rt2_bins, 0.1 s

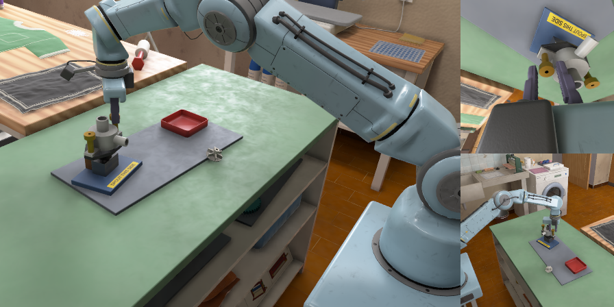R 736 34 138, 0 0 -100, -75 66 0, 28. Base. Camera 72 658 586, 43 -74 -52, -84 -54 9

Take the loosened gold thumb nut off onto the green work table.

0 126 127 128 128 128 87 157 128 128 128
